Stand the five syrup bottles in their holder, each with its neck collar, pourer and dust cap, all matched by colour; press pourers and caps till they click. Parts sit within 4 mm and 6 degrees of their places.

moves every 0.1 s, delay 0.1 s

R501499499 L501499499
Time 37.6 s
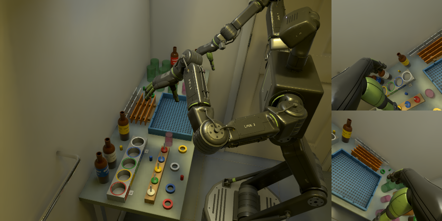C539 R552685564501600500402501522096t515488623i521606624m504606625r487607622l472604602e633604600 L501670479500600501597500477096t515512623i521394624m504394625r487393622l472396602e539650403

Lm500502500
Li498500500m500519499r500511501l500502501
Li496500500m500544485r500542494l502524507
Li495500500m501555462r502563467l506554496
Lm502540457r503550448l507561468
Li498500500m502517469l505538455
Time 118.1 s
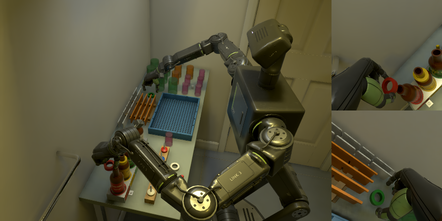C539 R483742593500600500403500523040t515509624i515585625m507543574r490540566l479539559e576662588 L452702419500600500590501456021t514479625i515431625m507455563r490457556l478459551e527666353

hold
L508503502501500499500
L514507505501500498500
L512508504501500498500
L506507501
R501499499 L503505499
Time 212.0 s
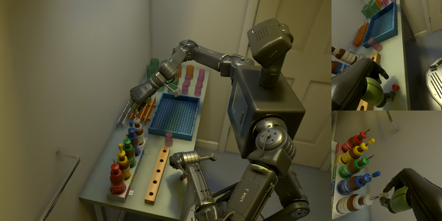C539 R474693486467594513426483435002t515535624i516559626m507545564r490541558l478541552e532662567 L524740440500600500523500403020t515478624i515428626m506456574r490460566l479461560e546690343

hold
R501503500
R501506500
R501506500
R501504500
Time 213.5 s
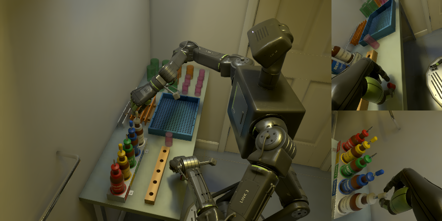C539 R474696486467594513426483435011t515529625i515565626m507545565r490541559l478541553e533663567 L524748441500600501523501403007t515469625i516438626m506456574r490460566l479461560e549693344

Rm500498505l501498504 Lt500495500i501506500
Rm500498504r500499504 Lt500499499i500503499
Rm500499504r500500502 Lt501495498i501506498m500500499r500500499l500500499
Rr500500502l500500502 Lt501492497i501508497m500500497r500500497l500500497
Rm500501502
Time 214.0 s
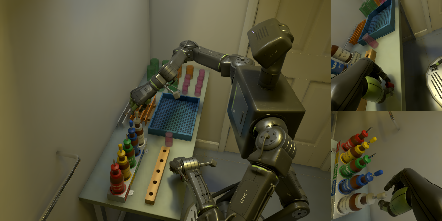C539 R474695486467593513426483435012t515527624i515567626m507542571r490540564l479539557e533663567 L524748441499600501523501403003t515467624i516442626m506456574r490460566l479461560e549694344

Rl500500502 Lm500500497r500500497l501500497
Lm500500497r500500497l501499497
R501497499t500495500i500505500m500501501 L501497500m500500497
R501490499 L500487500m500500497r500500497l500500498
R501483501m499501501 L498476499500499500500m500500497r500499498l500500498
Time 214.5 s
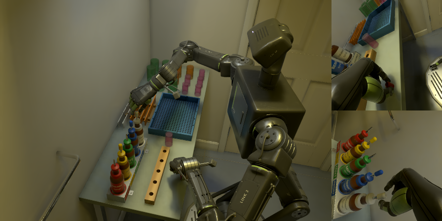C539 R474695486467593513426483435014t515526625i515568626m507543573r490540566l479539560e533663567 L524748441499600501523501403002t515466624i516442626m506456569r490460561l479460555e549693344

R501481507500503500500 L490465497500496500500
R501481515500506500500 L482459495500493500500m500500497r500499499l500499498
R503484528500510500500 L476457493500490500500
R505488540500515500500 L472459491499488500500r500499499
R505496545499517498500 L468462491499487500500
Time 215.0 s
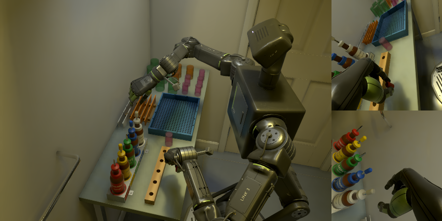C539 R474686493468593516421483442020t515522624i515572626m506544574r490540566l479539560e535658570 L516730438499600501533501406003t515466624i516442626m507456565r490459559l478459552e545686342

R505502545498517497500 L466464491500487500500
R504507544498517496500 L464465489500486500500
R504510543498517496500 L464466488500486500500e488481503
R503513543498517497500 L463468488500486500500e488481504
R503515543498517498500 L462469487500486500500
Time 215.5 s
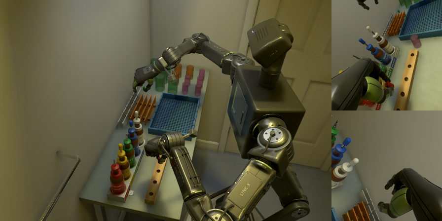C539 R477688518480596521405486471020t515522624i515572626m506544574r490540566l479539560e549658579 L497710433500600500556500417003t515466624i516442626m507456565r490458558l478459552e538676343

R503516542497517498500 L461471487500486500500
R502518542497517498500 L460473487500485500500
R501519541498518499500 L459474486500485501500
R501519540498518499500 L458477485499485501500
R501520540498517499500 L459482486499486501500
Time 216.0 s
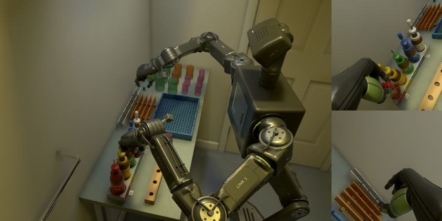C539 R478699544491597521401490508020t515522624i515572626m506544574r490540566l479539560e563659585 L472693425500600500579500438003t515466624i516442626m507456565r490458558l478459552e530667350

R500521541498517499500 L463488487500487501500
R499521540498517500500 L472495490500491500500
R499521539498517500500 L482500493500494501500
R499522539497518500500 L492501496500497501500
R498521538497518500500
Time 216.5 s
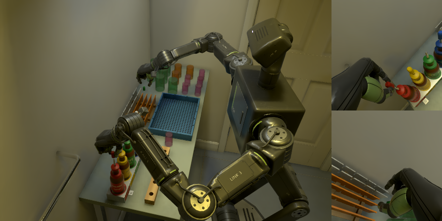C539 R477712566499599517409493540020t515522624i515572626m506544574r490540566l479539560e567660586 L456690420500600500589500454003t515466624i516442626m507456565r490458558l478459552e526665355

R498522538498517500500
R497523538498517501500
R496523537497517501500e493503498
R496523537497517501500 Le500496499
R495521536497517502500
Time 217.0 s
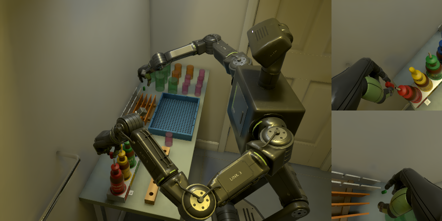C539 R475724586504599510425496566020t515522624i515572626m506544574r490540566l479539560e565662586 L455690420500600500589500454003t515466624i516442626m507456565r490458558l478459552e526665355

R495522534496516502500
R496521532495515503500
R496518528496514503500
R496513521498510502500
R497508513499507501500
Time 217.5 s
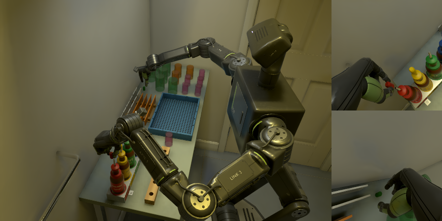C539 R472738606501600500450500587020t515522624i515572626m506544574r490540566l479539560e557668582 L455690420500600500589500454003t515466624i516442626m507456565r490458558l478459552e526664354

R500503506
hold
hold
hold
hold
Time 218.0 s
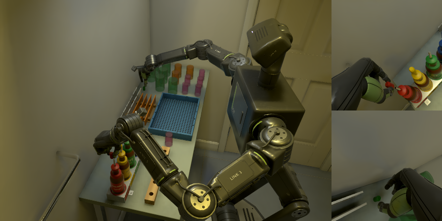C539 R471739609501600500454501589020t515522624i515572626m506544574r490540566l479539560e556668582 L456690420500600500589500454003t515466624i516442626m507456565r490458558l478459552e526664354

hold
R500498498
hold
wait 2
L504501499501500502500
L506504499503500504500
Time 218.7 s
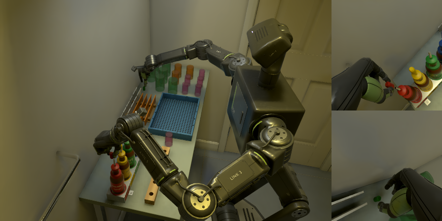C539 R471739608501600500454501589020t515522624i515572626m506544574r490540566l479539560e556668582 L456690420499600500589501454003t515466624i516442626m507456565r490458558l478459552e526664354

L505505498
L503506498501500501500
R501498499 L501507499
L501506500
L501503500
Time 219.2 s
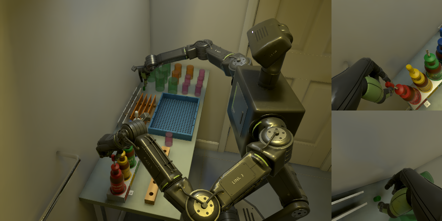C539 R471739608501600500454501589020t515522624i515572626m506544574r490540566l479539560e556668582 L457694420496600503589505454003t515466624i516442626m507456565r490458558l478459552e528667351

hold
hold
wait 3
L501498498
hold
Lt502493499r500499499
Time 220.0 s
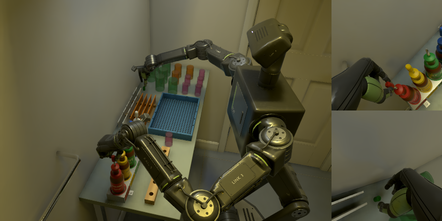C539 R471739608501600500454501589020t515522624i515572626m506544574r490540566l479539560e556668582 L457694420496600503588505454003t515466624i516442626m507456565r490458558l478459552e528667351

L502499499
hold
L501500499
L501503499
L501506499
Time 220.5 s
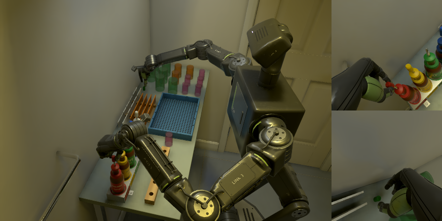C539 R471739608501600500454501589020t515522624i515572626m506544574r490540566l479539560e556668582 L457695420496600503588505454003t516467625i516442626m507456565r490458557l478459552e529667351

L501506499
L501504499
L502502499
hold
hold
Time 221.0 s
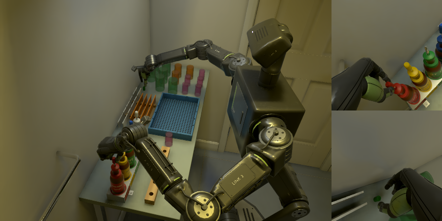C539 R471739608501600500454501589020t515522624i515572626m506544574r490540566l479539560e556668582 L457697420496600503588505454003t516466625i516442626m507456565r490458557l478459552e529668351

hold
R502503498500500501500t500506500i500494500 L501499499t500496499i501504499
R503509498 Lt500501500i500501500
R503513499500500501500t500506500i500494500 L501499499t500502500i500498500
R502515499t500505500i500493500 L501498499t500504500i499496500
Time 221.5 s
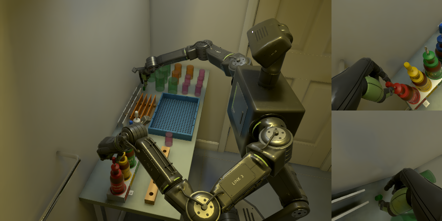C539 R471742608500600500454500589013t515527625i516567626m506544574r490540566l479539560e556669582 L457696420496600503589505454004t516467625i516441626m507456565r490458557l478459552e529668351

R501513499t500504500i500494500 L501497499t500507500i499492500m500500502r500500502l500500502
R501508499t500504500i500493500 L501496499t499505500i499493500
Rt500505500i501493500 L501496499t500502500i500496500m500501507r500502506l501502505
R501499499t500505500i501493500 Lt499500500
Rt500503499i501495498 Lm500500505r500500503l500500503
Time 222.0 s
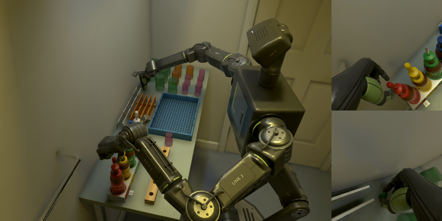C539 R472748608500600500454500589004t515532625i516559627m506544574r490540566l479539560e555671581 L457696420496600503588505454013t516473625i515433626m507457569r490459562l479460556e529668351

R501499499t501507497i501492496m500500498r500500498l500500498 Lr500500502l500500502
Rt501508497m501500497r500500497l501500497 Lm500500502r500500502l500500502
Rt501510498i501492498
Rt501509498m500500497r500500497l501501497 Lm499500502r500500502
Ri501491498m500500497r500500497
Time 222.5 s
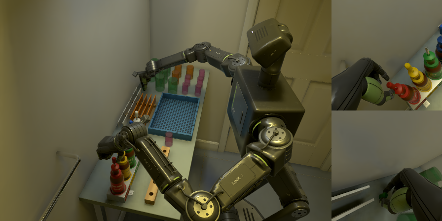C539 R471748608500600500454500589003t515533624i516558626m507544571r490540563l479539557e555671581 L457696420496600503588505454013t515473625i515433626m507457573r490459565l478461559e529668351

R501496499 L502497499t500504499i500496499
R501486498m500500497r500500497l500500498 L502488498t500516499i500484499
R502473496500499501500 L504478495t500518500i499482500
R504461487500496500500m500500497r500501498l500501498 L513478482
R506455476500493500500 L524485468499501499500i500495500
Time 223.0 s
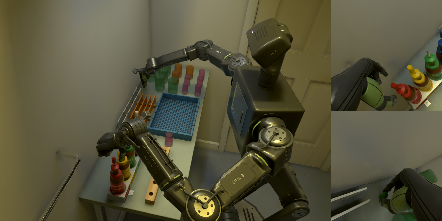C539 R472740607499600500453500588003t515533625i516558626m506544567r491540559l479540553e557669582 L458690419496600503588505454037t515488625i515417626m506456575r490459566l479461559e529666351

R508456466500490500500 L530500459499502499500
R508460460500488500500m500501498r499501499 L530516458499503498500
R507465456500488500500 L527528462499503498500
R505468455499487499500 L524535467499503498500
R504471454499486499500 L521538472499503498500
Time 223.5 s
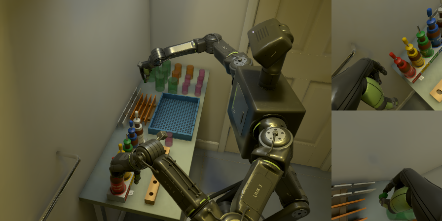C539 R476717584499600500434499575003t515533625i516558626m507545564r490541558l479541553e566661586 L474698396499600501586501449041t515492625i515415625m506456575r490459566l479461559e550668333

R504472452500486500500 L517537476500503499500
R504474451500486500500 L513529483500503499500
R503475450499486500500 L508519490
R502477450499485499500 L504509495
R501478450500485499500e481496494
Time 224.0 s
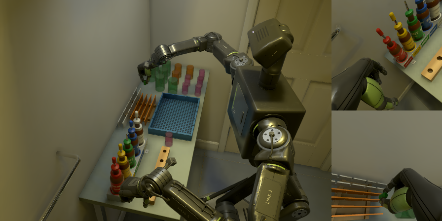C539 R477703557499600500416499554003t515533625i516558626m507545564r490541558l479541553e563660585 L480712388500600500584500446041t515492625i515415625m506457575r490459566l479461559e560670328

R500479449500486500500
R499479448499485500500 L501499501
R499481448499485499500
R498482448500486500500 L501499500
R497483448500486500500
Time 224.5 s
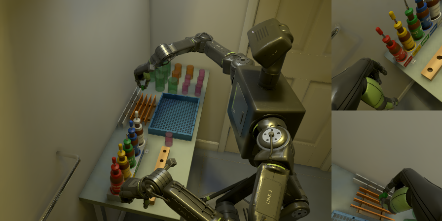C539 R476694531500600500405500531003t515533625i516558626m507545564r490541558l479541553e552659581 L480712388500600500584500446041t515492625i515415625m506457575r490459566l479461559e560670328

R496484447499485500500
R495485447499485500500
R494486447500485500500
R493488447500485500500
R493490447499486500500
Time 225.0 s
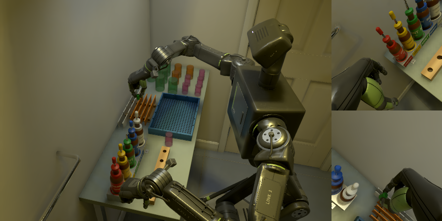C539 R473686502500600500400500503003t515533625i516558626m507545564r490541558l479541553e534657569 L480712388500600500584500446041t515492625i515415625m506457575r490459566l479461559e560670328

R493492447499486500500
R492494447500486501500
R490498448500486501500
R490501448500486500500
R492507451499487500500
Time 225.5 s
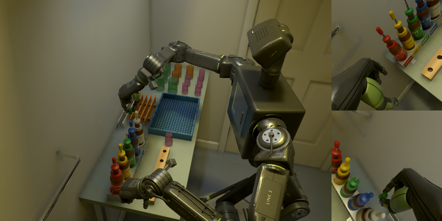C539 R467683472500600500403500476003t515533625i516558626m507545564r490541558l479541553e518656549 L480712388500600500584500446041t515492625i515415625m506457575r490459566l479461559e560670328

R493511457499489501500
R496512469500492501500
R499510482500495500500
R500505493
R501501499499500501500
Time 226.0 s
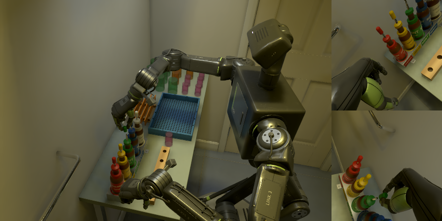C539 R464689453501600501408501460003t515533625i516558626m507545564r490541558l479541553e511657534 L480713387500600500584500446041t515492625i515415625m506457575r490459566l479461559e560670328

hold
R501499502
hold
hold
R501499502 L501499502
R502499503
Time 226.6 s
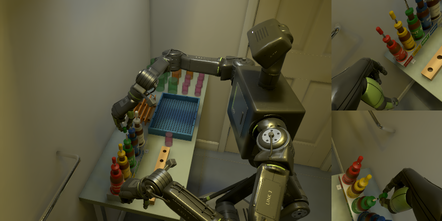C539 R464689453500600500408500461003t515533625i516558626m507545564r490541558l479541553e511658534 L480713388500600500584500446041t515492625i515415625m506457575r490459566l479461559e560670328

R502499503
L501499502
hold
hold
R503500500499500503500
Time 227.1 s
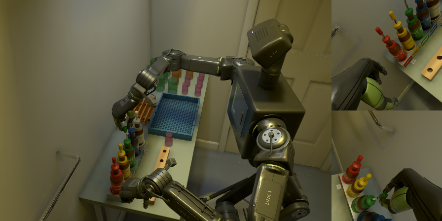C539 R464689454500600500408500461003t515533625i516558626m507545564r490541558l479541553e512658535 L480713388500600500584500446041t515492625i515415625m506457575r490459566l479461559e559670328

R505502499498500505500
R505505500499500504500
R503506501
R502506501
R501506501
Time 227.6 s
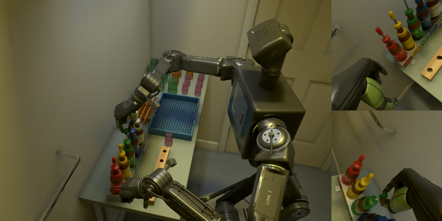C539 R465692453495600499408494461003t515533625i516558626m507545564r490541558l479541553e512660536 L480713388500600500584500446041t515492625i515415625m506457575r490459566l479461559e559670328

hold
R501500502
hold
hold
R501502501
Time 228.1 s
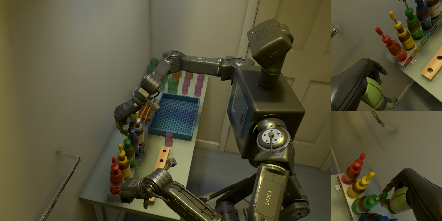C539 R465693454495600499408494461003t515533625i516558626m507545564r490541558l479541553e512661536 L480713388500600500584500446041t515492625i515415625m506457575r490459566l479461559e559670328

R501506501
R501507501
R501505501
hold
hold
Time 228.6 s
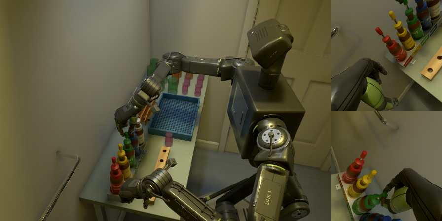C539 R465696453495600498408494461003t515533625i516558626m507545564r490541558l479541553e513662537 L480713388500600500584500446041t515492625i515415625m506457575r490459566l479461559e559670328

hold
R501498501t501504499i501495499
Rt501500500i500499500
Rt500498500i500502500
R501498501t500496500i500504500
R501496501t500492500i499510499m500500502r500500502l500500502
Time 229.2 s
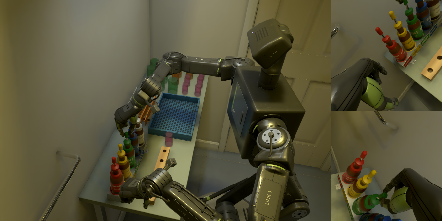C539 R465696453495600498408495461006t515531625i516559627m507545564r490541558l479541553e513662537 L480713388500600500584500446041t515492625i515415625m506457575r490459566l479461559e559670328

R501494501t500494500i499508499m500499505r500498503l500499504
R502488501t500499500i500504499m500500504r500499506
R501483502499499501500m500499506l500500503
R500483509497497502500i500499500m500499505r500501503l500500502
R500486517494495503500r500500502l500500502
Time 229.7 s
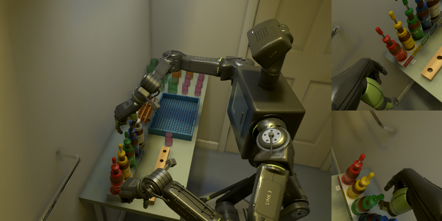C539 R465691454494600497409493460013t515527625i516567625m507544570r490540564l478540557e513660539 L480713388500600500584500446041t515492625i515415625m506457575r490459566l479461559e559670328

R500490525492494504500m500500502r500500502
R500493528491495505500m500500502
R501496521492497504500l501499501
R502498511495499503500
hold
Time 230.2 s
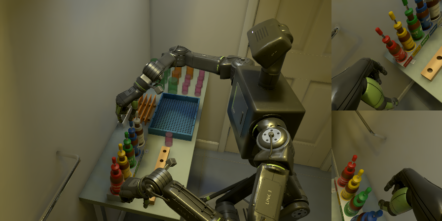C539 R465687465487598483413480454012t515527625i515566626m507543574r490540566l478539559e521663553 L480712389500600500584500446041t515492625i515415625m506457575r490459566l479461559e559670328

R501499500
hold
hold
R501499502
Rt515507499i499511501m499501503r500500501
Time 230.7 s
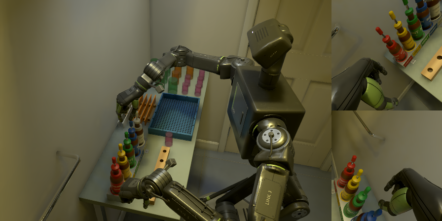C539 R465687465486597482413479455012t515527625i515566626m507543574r490540566l479539559e521663553 L480713388500600500584500446041t515492625i515415625m506457575r490459566l479461559e559670328

Rt539524491i501539497m498511532r500500517l501498505
Rt549542476i505560485m496554551r496526548l497507528
Rt534555462i507557475m497598528r492578546l487540544
Rt502555457i509537476m500596493r493597515l478576524
Rt492535470i507517485r497573486l484574497
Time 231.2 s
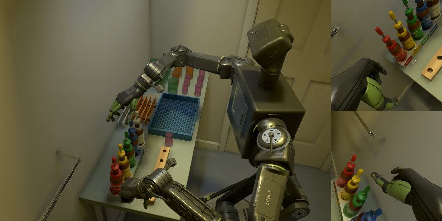C539 R465687465486597482413479455033t571577595i520631609m502618624r484590621l469559601e521663553 L480713388500600500584500446041t515492625i515415625m506457575r490459566l479461559e559670328

Rt490516487i504504497m502512491l494535489
Rt495502500i499494507m500493506r500508493l500509493
Rt496487510i492463525m499456521r501482512l501494504
Rt489472513i491432527m500413502r504430513l507464511
Rt479460508i495425516m502409464r507405479l515430493
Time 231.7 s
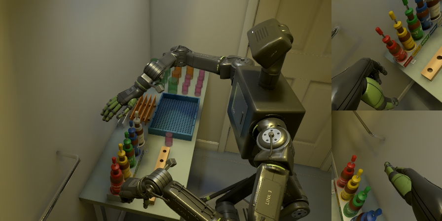C539 R465687465486597482413479455010t556595583i520619618m504620623r483628611l460611595e521663553 L480713388500600500584500446041t515492625i515415625m506457575r490459566l479461559e559670328

Rt469458496i499444501m502444454r506427453l516434466
Rt477470494i501473496r503471454l505463461
Rt486482497i501489497m501497491r501496479l504492476
Rt493494498i501496499m500499497r500500492l503500493
R502499502t497498498m500500495l501500495
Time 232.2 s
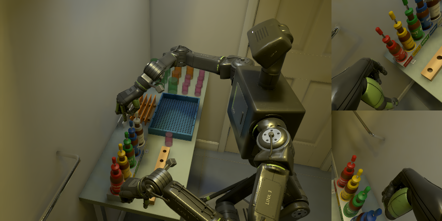C539 R465687465486597482413479455000t524545582i517550625m506543579r490540568l476538564e521663553 L480713388500600500584500446041t515492625i515415625m506457575r490459566l479461559e559670328

R504497509499499500500i500499500l501501496
R508496518499498500500t499499499
R512498530500497500500
R515502538500496500500
R515506538499496500500
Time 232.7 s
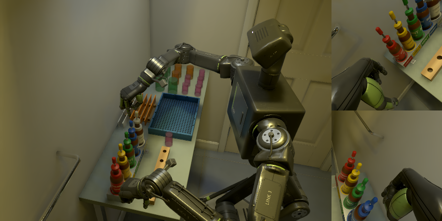C539 R469686477487597481415479451000t522544581i518548625m506544575r490540566l477539559e530663564 L480713388500600500584500446041t515492625i515415625m506457575r490459566l479461559e559670328

R513509534499497500500
R510509525500498499500
R506506515
R503503507500499500500
hold
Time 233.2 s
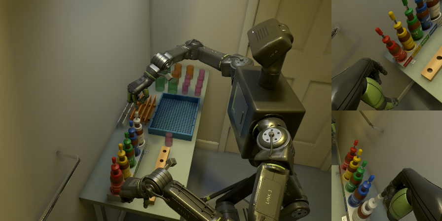C539 R474691488488597480417479448000t521544581i518548625m506544575r490540566l477539559e540664573 L480713388500600500584500446041t515492625i515415625m506457575r490459566l479461559e559670328

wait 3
R501499500
R501503499
R501509498
R501512498
R501513500
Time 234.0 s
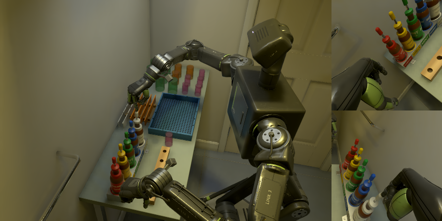C539 R474693487487597480417478448000t521544581i518547624m506544575r490540566l477539559e540666573 L480713388500600500584500446041t515492625i515415625m506457575r490459566l479461559e559670328

R502518501501500499500
R502521501
R502524502
R502525502i499501500
hold
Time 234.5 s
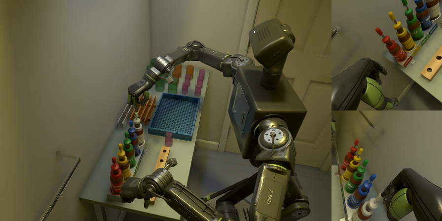C539 R473693487484596478418475448000t521544581i517547624m506544575r490540566l477539559e541666573 L480712388500600500584500446041t515492625i515415625m506457575r490459566l479461559e559670328

hold
R502518502i500499500
R502510502i499500500
R501503502i500499500
R501496500i499500500
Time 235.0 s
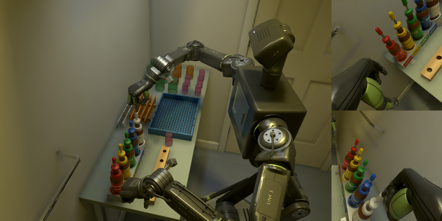C539 R474693487486597479418477448000t521544581i517548625m506544575r490540566l477539559e541666573 L480713388500600500584500446041t515492625i515415625m506457575r490459566l479461559e559670328

R501491494
R500487486500501500500i500501500
R497490474
R493495464501500500500
R493500468i500502501
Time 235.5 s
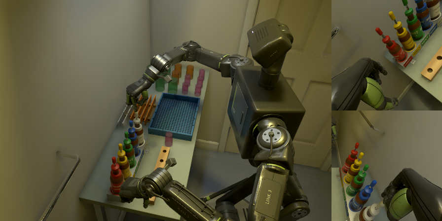C539 R473689481488597480417479449000t521544581i517546624m506544575r490540566l477539559e535665568 L480712388500600500584500446041t515492625i515415625m506457575r490459566l479461559e559670328

R495504479501500501500i500502501
R499503491
hold
hold
hold
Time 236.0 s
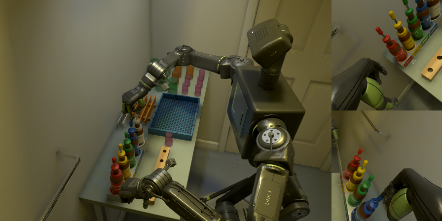C539 R470690471487598482417480448000t521544581i518548625m506544575r490540566l477539559e527666561 L480713388500600500584500446041t515492625i515415625m506457575r490459566l479461559e559670328

R500500501
R499504501
R498509502
R499512502
R501513502
